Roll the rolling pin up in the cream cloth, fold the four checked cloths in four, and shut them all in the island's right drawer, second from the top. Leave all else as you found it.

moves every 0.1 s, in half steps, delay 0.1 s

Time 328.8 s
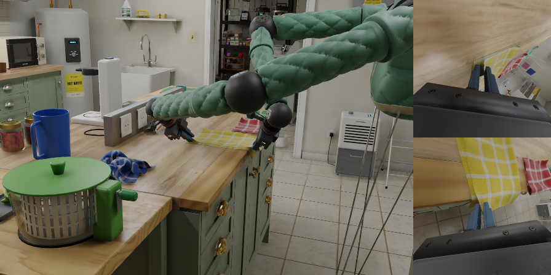C516 R547621625473572564527443577006e562511694 L486621647558566548524430567012e528548523

R503492501500500500508 L505492502500500500503
R503492501 L503490501
R503492501 L502492499
R504490499 L499490498
R504488494500500500504 L498488494501500502505
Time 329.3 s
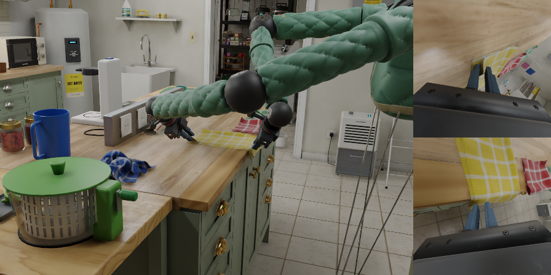C516 R547620625473572564528443577013e562510695 L486620647558566548524430567013e528548523

R506488487 L493486492
R507486485 L489486487e495496517
R508484482 L488484485e493494517
R508480482500500500505 L486482484500500500504
R510478480e496494482 L486480484
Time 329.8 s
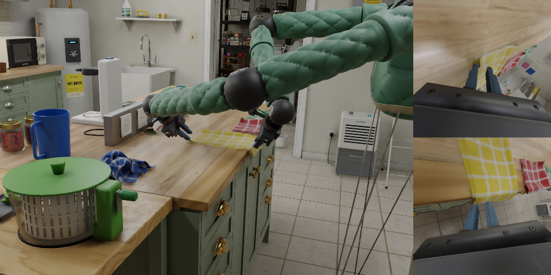C516 R548617622473572564528443577017e562509693 L483617645557566549525429566018e527546521

R509472478e495488480 L483472483
R511466477 L483468483
R512464479 L483468483
R510476486 L490476491
R506490494498500501503 L497488497500500500503
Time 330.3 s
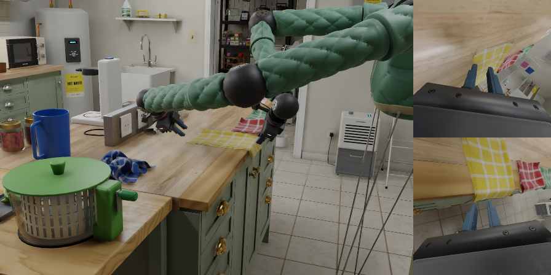C516 R550610616473572564527443577022e561505688 L477610639558566549524429566022e527542519

L503496501
hold
hold
hold
R515488524501486502500 L510478492494490500500
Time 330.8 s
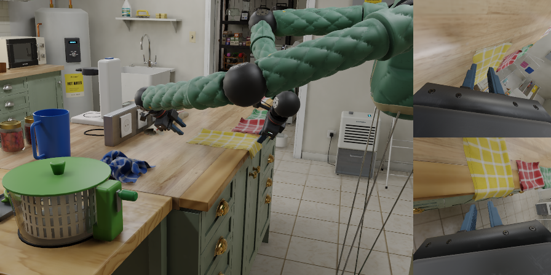C516 R550609615473573563528443577025e561505689 L477610639558565549524429566025e527542519

R526480548501474502503 L518460485489482500503
R532478559501468502500e512450551 L520450480489478500500e502472459
R530480555500466500505 L525456480489478498500e502472463
R528482554500466500500 L524458479487476498500
R526486550500468500507 L525466480487478498504
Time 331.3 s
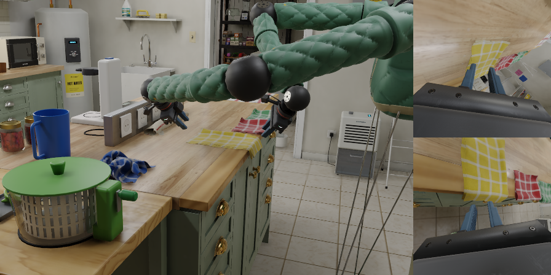C516 R556605627458572554508443582025e564493700 L481600635550570552512436576028e528534505

R525490551501468502500 L527466480489478498500
R526490548501468502500e518456545 L529468481489478498500
R524490544501466502500e519456542 L531472480489478498500
R526490542500466500504 L534474482489478498504
R525494540500468500500e529488564 L536478483487478498500
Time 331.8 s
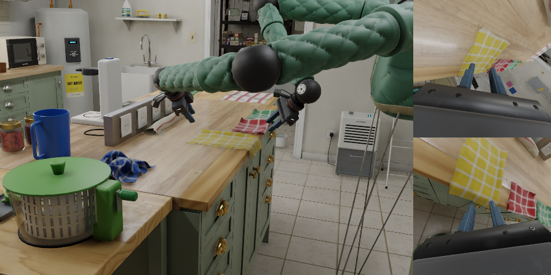C516 R562603639442571539484443580036e569483712 L488593630540575553494444583036e531527492

R522494539501468502500e536506583 L538482482487478498500
R520498538498468501500e545514596 L538484482489478500500
R519496536498468501503e550514597 L539486484489478500504e506478476
R518498532501466502500e555516595 L542492481487478498500e508478480
R516498528501466502500e558516590 L543492483487478500500e506480481
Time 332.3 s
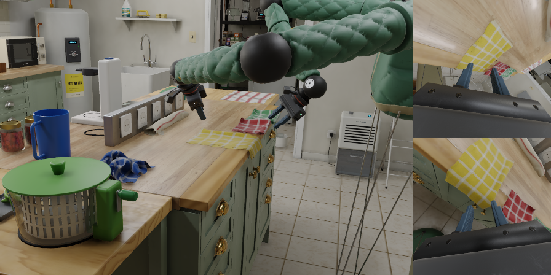C516 R567602649433571520461443572039e580485735 L498590625530580552476454585040e535519483

R516498528508468504500e553516577 L545500482494478506500e514490474
R517500530515470505503e545518560 L547500483500478513500e519492465
R516504528518470508500e540520554 L555504480502478516500e524492460
R515508529518470508500e542520553 L561506480502480518504
R513510529518470508500e544518552 L564508483504480518500
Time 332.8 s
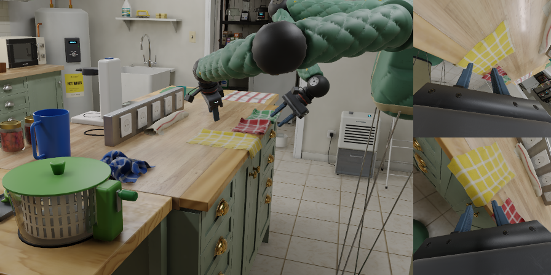C516 R570603656427568508446436554042e590489748 L508590620514583553464454581040e540516473

R515514531520470508503e546522552 L568512482504480518505
R515518529518472508500e541520545 L570516481502480518500
R514518527518470508500e552526551 L572518481502478518500
R513520523520470508500 L568518482502478518500
R511522519519470506503e564540556 L564518483502480518503
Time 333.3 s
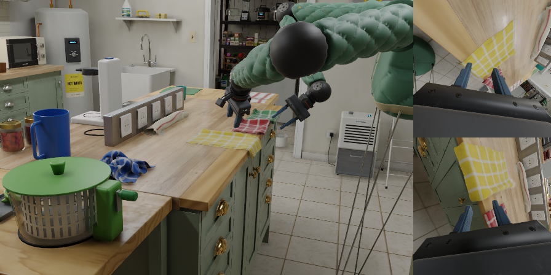C516 R573607663421562498440425527045e602496761 L526594615490582556458445572045e548517463

R507522514517470507500e571542557 L560520485503478520500e510528492
R509520514518470508500e566536549 L555522487503478520500e518554491
R507518508518470508500e545524531 L544518493504480518500
R504522505516472509500e542526528 L540526492504480518500
R500518500509482514500e547550526 L532524499514486521500
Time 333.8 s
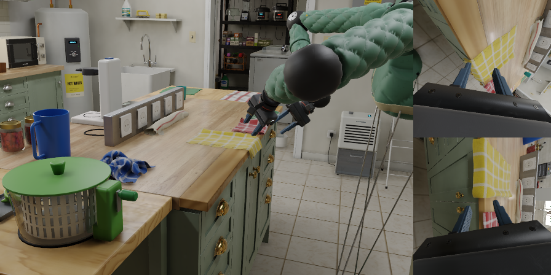C516 R575613666420558486442419496048e617505773 L540600611466577554455436562048e554529459

R500516500500494517503e559572530 L527526505523494522504
R500516500495500521500e564586526 L526528508526500520500
R498516501495500523500e565586521 L529532509527500522500
R496516501495500523500e560580515 L527536511527500522500
R494518500495500521500e557576510 L526542512527500522500
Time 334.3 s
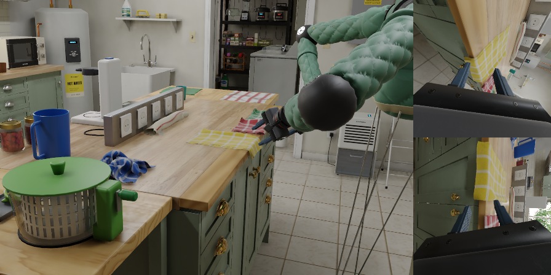C516 R574619666412544481457410490051e635527781 L548609612449556565465417544052e565547455

R493518498493500522500e555574506 L522548515527500522500
R493516498494500524503e551572501 L518548515527500522500
R493518498495500523500e547570496 L517550517530500523503
R494518496497500520500e540564492 L515546518527500522500
R497510497497500514500e525542493 L510530511515502514500
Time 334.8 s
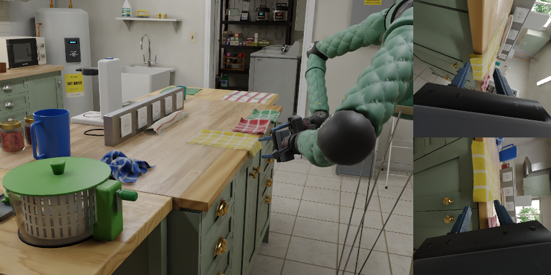C516 R572623666406527480474404494054e647543782 L552620616441530575481405524052e574563456

L504510505506502506500
L500496500
R502498499
hold
hold
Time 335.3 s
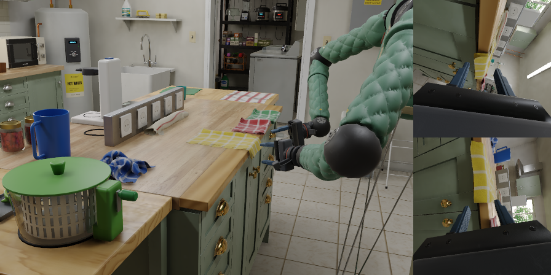C516 R571625666404521479480402496054e650548781 L553625617440521577487402516055e578569457

R489508500499500509505e508524493 L492508507506498506504
R475516501495500517510e519546487 L484518514512498510510
R471518502495500521500 L481520519517500513500
R469510503497500520500 L479510518517502513500
R465504498497500516500 L476504523512500510500
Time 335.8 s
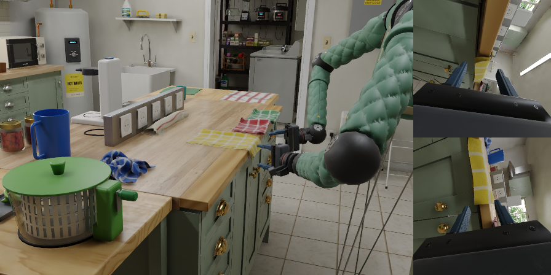C516 R566628666403509479491400498054e653555779 L550628620439509579494400507065e579574460

R462498494 L473500527
R459496493499500504500 L475498530503500503500
R461496493499500504500e469504485 L475496530503500503500
R468496494498500505500e472504487 L481496524503500503500
R480494497499500504500e480502490 L487494517503500503500
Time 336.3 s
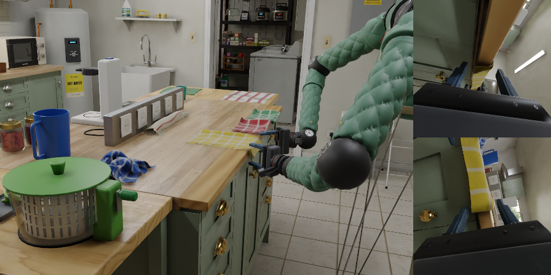C516 R555628665402501479499400500064e646559774 L542628628439502579499400501065e577580468

R493492498 L494490508
R502486499 L501486502
R507484502 L505484496
R508484499500500500497 L507484495500500500497
R510490499 L509488495
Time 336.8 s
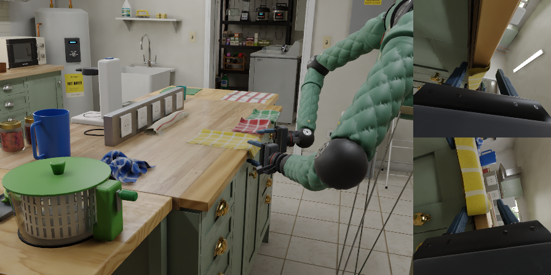C516 R554626665402500479500400500064e646558775 L542626629439500579500400501065e577580468

R511494496 L511494496
R514496497 L513496495
R517496494501500502496 L515496495500500500495
R517494494 L517494494e496498501
R517492494 L518492496e496498501
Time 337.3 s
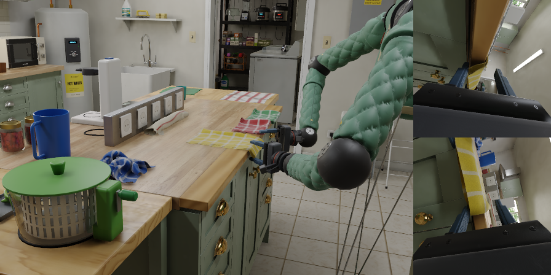C516 R557625663402500479500400500057e648559775 L545625627438501579500400501057e578579467

R516490496 L516488496e500498500
R516488496500500500492 L516488496500500500493e499498498
R512486498499500498500 L511486496
R508486499499500496495e495488504 L507486495497500499494
R504484501501500496500 L505486496497500497500
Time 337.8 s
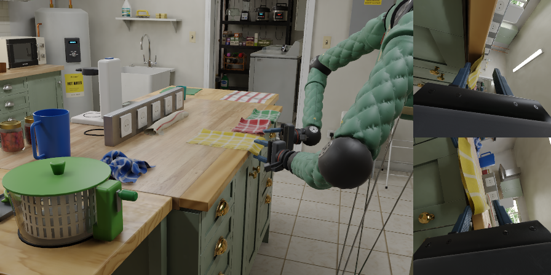C516 R560623663402501479499400500044e649558776 L548622627438501579500400501044e578579465

R504488499501500496493 L503490497497500497493
R502494499502500493500 L502492499494500496500
R497496499502500493492 L499494503494500496493
R494496500501500491500 L496496506492500494500
R492498501501500491500 L494500506492500494500
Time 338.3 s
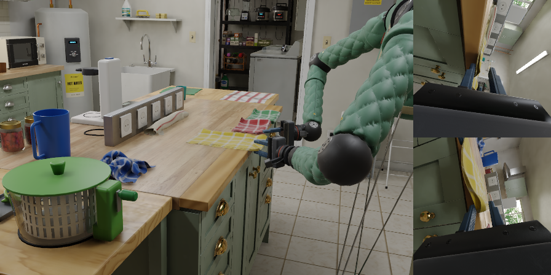C516 R560621662402507479493400499029e649555777 L548621626438507579496400505030e577576464

R494498500502500495500
R498498501 L501498502
hold
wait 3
R502498499 L500498500
L499500498
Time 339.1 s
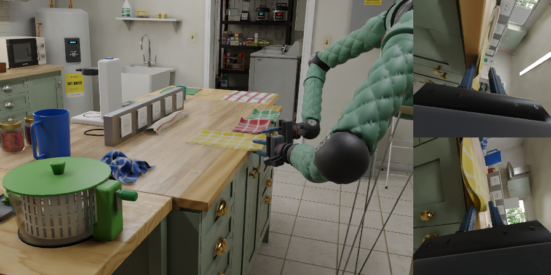C516 R559621663403510479490401498029e648554778 L547621627439510578494401508030e575575465

hold
L502498499
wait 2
R506498498499500498500 L502498499499500498497
R508498499501500496500 L502498499497500497500
R508498499502500495500 L503498501495500498495
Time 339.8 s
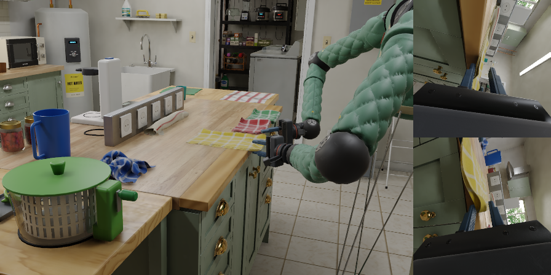C516 R559621662403511479489401498029e648553778 L546621627439511578493401509029e575575465

R508498499501500496492 L503500501497500497493
R508500497501500496500 L502502499497500497500
R504502499501500496486 L502502499497500497494
R502502499501500496500 L502502499495500498500
R503502501501500496494 L502502499495500498495
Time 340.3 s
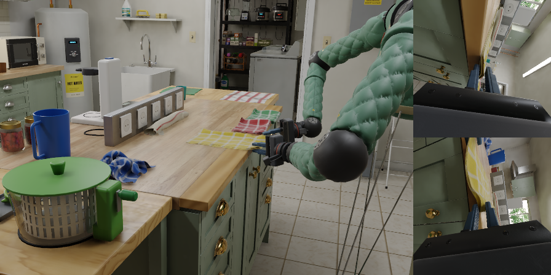C516 R560622662403515479485401497015e648553778 L546622627439515578490401512014e574574465

R503504501502500495500 L502504499
R503504501 L503504501497500497497
R502502499501500497497 L504502499497500497500
R504502499501500496500 L504502499497500497504
R504502499501500496504
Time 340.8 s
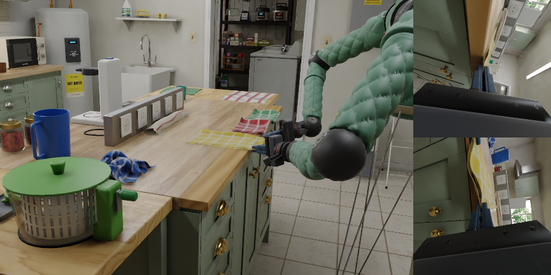C516 R560623662404519479481402496003e648552778 L546624627439520577488402516003e573573465

Re491494499
L502498499500500500497
R500496500500500500495
hold
hold
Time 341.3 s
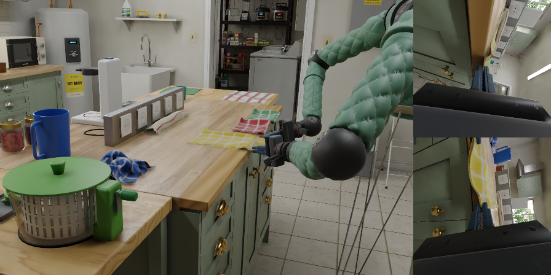C516 R560623662404521480479402496002e647551778 L547624627440521577487402516003e573573465

hold
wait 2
R514486497491500493500 L513484495502500487500
R523474494481502483500 L524472491504498475500
R525466493476504479500 L528464490504498469500
R521466493477502478500e505470515 L524464491502498470500e480468492
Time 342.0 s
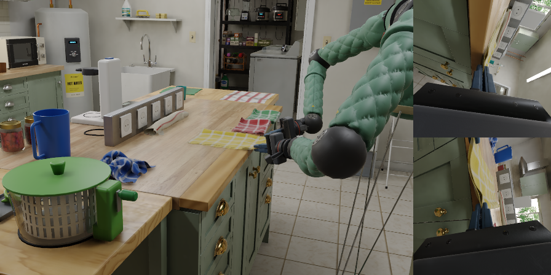C516 R563620662406527478472404505002e650549780 L550621626442526577476404514003e573570463

R515466495483502476500e497460514 L520464495498498471500e471462497
R511464496487500475500e492452513 L514464497494498472500
R511464494489500474500 L509464497491500474500
R511462496491500474500 L511464496491500474500
R511460496491500474500 L511460496491500474500
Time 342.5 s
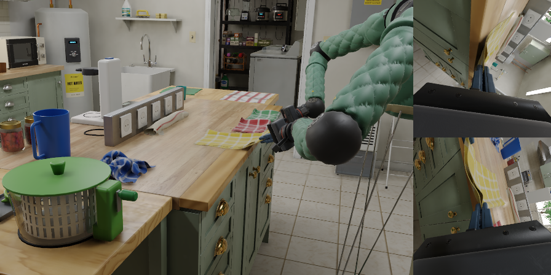C516 R566613660412541475454413517002e650540784 L553613624448541575454413517003e567562462

R512460498491500476500 L511460496491500474500
R509460497491498476500e482436509 L509460497489502474500
R509462497491498474500 L510462499491502474500
R508460497491500474500 L509462497491500474500
R509460497491500474500 L509460497491500474500
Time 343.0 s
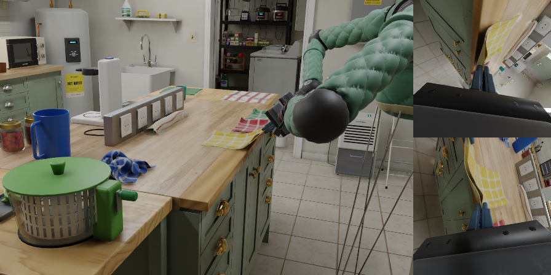C516 R569602660426560470433429524002e647522787 L555602624462560570433430524003e558547462

R509460497491500474500 L510460499489500476500
R509460497491500474500 L510460499491500474500
R509460497492500473500e478418497 L510460499491500474500e469450513
R509460497492500473500e477416495 L508460497491500474500e471448513
R508458497491500474500e481416494 L508458497491500474500e473450514
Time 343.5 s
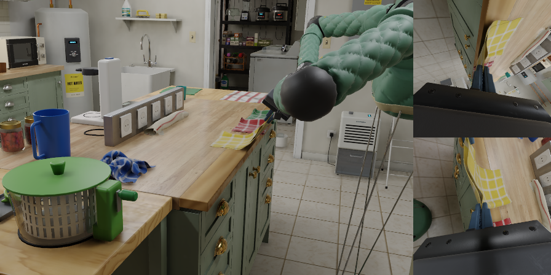C516 R570593659440572465420447529002e644508788 L557593623476572565420447529003e553538464

R508462497491500476500e485422495 L508460497491500476500
R506474498495498485500e487444492 L508474499495500485500
hold
hold
hold
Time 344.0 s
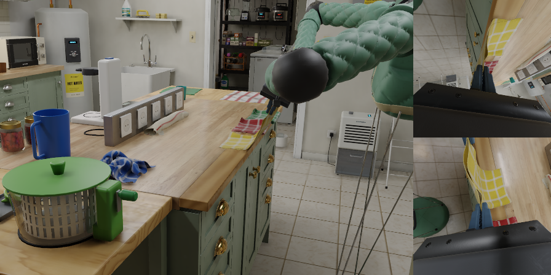C516 R571586658452579461413463531002e642493787 L558586623488578561413462531003e549530465

L502498499
hold
R502498499499500498500 L500498500497500499500
R494504502497500486500 L494504500493500487500
R485510505495502474500e469466485 L486510503487500477500
R479514506493502469500e467470484 L478514504485500471500
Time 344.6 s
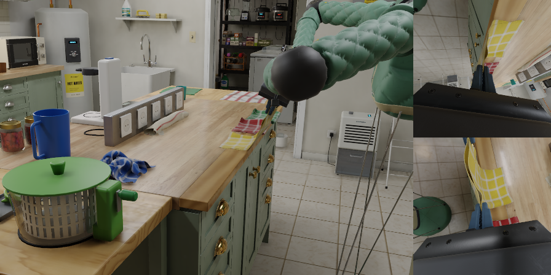C516 R570587659457581460411468532002e641491786 L557587623492581558411468532003e548529466

R479516506492500467500e467480484 L476516504485500469500
R479516506493500469500e467490484 L478516504485500471500
R479516506493500469500e467506484 L478514504485500471500
R479516506491500469500e473522489 L476514504485500471500
R477516506491500469500e470524487 L474516505485498471500
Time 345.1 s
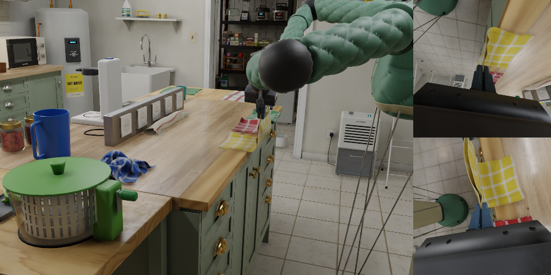C516 R563592661484587453406501534002e633488782 L549592624518587546406501535003e541525474

R473518508492502471500 L473518508486500473500
R469520507492500471500 L469520507488500472500
R467522508490500472500 L465520508490500472500
R465524508490500472500 L463524509491500474500
R464524511490502472500 L464524511491500474500
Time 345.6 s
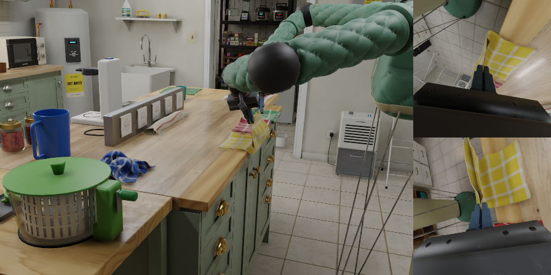C516 R555597663504585447409525533002e627495780 L541597626538585538409526533003e538528481

R465524510491500474500e462550476 L465524510491500474500e480522550
R467524510490500472500e458550472 L465522510490500472500e479522554
R469522509491500474500e460552472 L467522510489498474500e480524556
R471522508492500477500e465550472 L472522510490498478500e483528553
R476522509493500481500e467542474 L474522509493500481500e484524550
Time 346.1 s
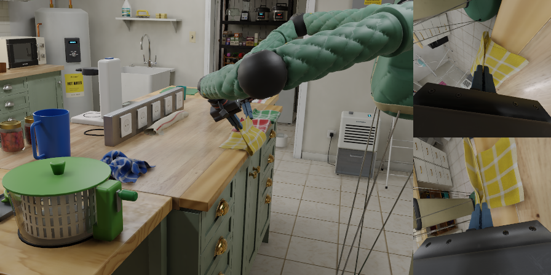C516 R545604665525576440418550529002e619506775 L531604629557576531418550529003e533533492

R478520510495500485500e467538474 L476520511495500485500e486524550
R478520510495500485500e466538472 L478520510495500485500
R480520509495500485500 L479520507493500486500
R479520507495500485500 L479520507495500485500
R481520507495500485500 L482518509495500485500
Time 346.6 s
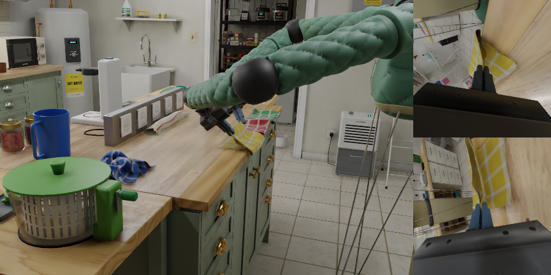C516 R538611668536567435427564526002e612516769 L524611631569567526428564526003e530539502

R483516506495502485500 L485516505495500485500
R485514505496500489500 L489514504496500489500
R486514507497500492500 L489516504495500493500
R486514507498500494500 L491514505496500495500
R487514507498500494500e470520470 L491512505498500494500
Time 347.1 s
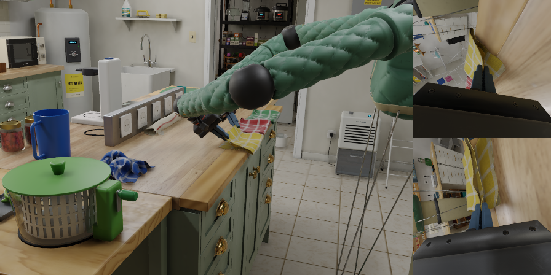C516 R533616670542561433434572523002e607523764 L520616633575561524434572524003e530543509

R487512505498500494500e473518471 L492512503498500494500
R487508505498500494500e475524473 L494512502498500494500
R494506502
L502500499
hold
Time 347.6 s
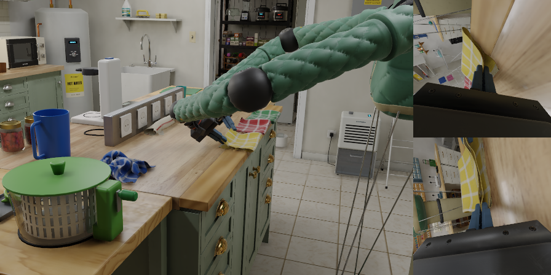C516 R530618671544558432437574522002e605525761 L518619633578559523437574523003e529545512

hold
hold
hold
R500502500 L502502499
R500504500 L502504499
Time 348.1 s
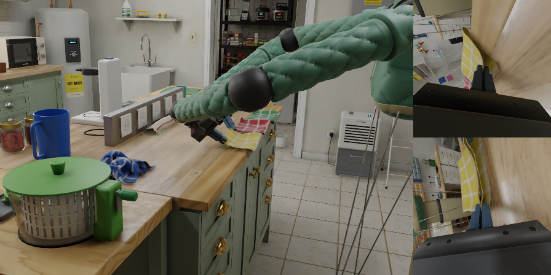C516 R530618671544558432437574522002e605525761 L519619633578559523437574523003e530545512

L502504499
R503498501
R503498501 L502496499
hold
hold
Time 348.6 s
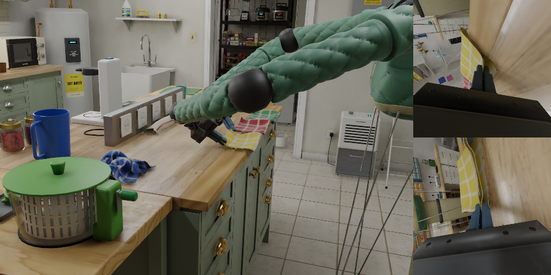C516 R530619671544558432437574522002e605525761 L519620633578559523437574523003e530546512

hold
R503496501500500500510 L502498499500500500510
R503496501500500500505 L502496499500500500505
R503494501500500500508 L502494499500500500507
R502494499 L503492501
R504492499500500500510 L504492501500500500509
R504492499 L504492499
